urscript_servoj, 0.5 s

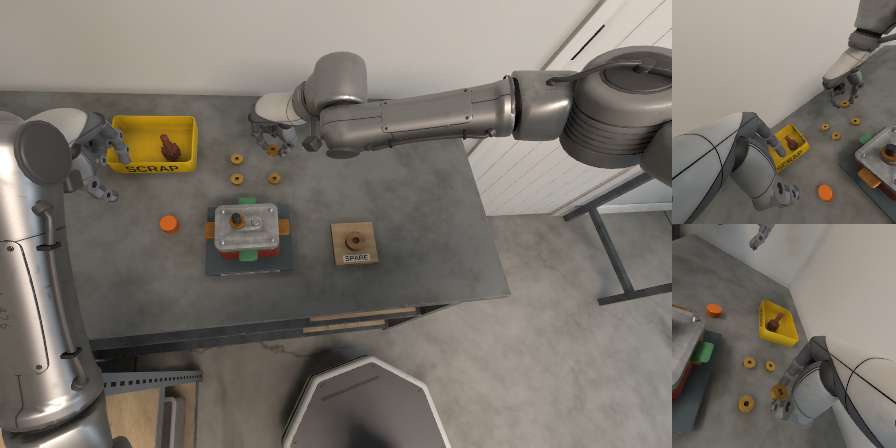R joints 73 15 -93 64 61 -31 32, 731 114 939, 0 0 -100, 66 75 0, 10, tips 15 31 134, 16 68 136, 7 47 72, -11 44 64. L joints 24 29 4 104 42 -89 -2, 657 362 1049, -2 -10 -99, -94 33 -1, 29, tips 13 -20 134, 16 -82 136, 7 -47 80, -11 -44 71. Torso joints 886. Base. Camera 329 208 1506, 33 -26 -91, -33 -93 15
servoj([1.2803, 0.2575, -1.6254, 1.1178, 1.0733, -0.5370, 0.5665]) # right
rq_move(230) # right
set_thumb([0.015, 0.031, 0.134]) # right
set_index([0.016, 0.068, 0.136]) # right
set_middle([0.007, 0.047, 0.072]) # right
set_ring([-0.011, 0.044, 0.064]) # right
servoj([0.4211, 0.5087, 0.0618, 1.8094, 0.7392, -1.5555, -0.0374]) # left
rq_move(185) # left
set_thumb([0.013, -0.020, 0.134]) # left
set_index([0.016, -0.082, 0.136]) # left
set_middle([0.007, -0.047, 0.080]) # left
set_ring([-0.011, -0.044, 0.071]) # left
set_torso([0.886])
set_base([0.000, 0.000, 0.0000])

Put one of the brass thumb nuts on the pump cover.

servoj([1.2347, 0.3563, -1.5722, 1.5668, 0.7039, -0.7919, 0.9627]) # right
rq_move(255) # right
set_thumb([0.017, 0.050, 0.128]) # right
set_index([0.019, 0.050, 0.128]) # right
set_middle([0.007, 0.048, 0.068]) # right
set_ring([-0.011, 0.047, 0.060]) # right
servoj([0.4214, 0.5090, 0.0616, 1.8075, 0.7388, -1.5545, -0.0383]) # left
set_thumb([0.014, -0.019, 0.134]) # left
set_ring([-0.011, -0.044, 0.070]) # left
set_base([0.000, 0.000, -0.0004])
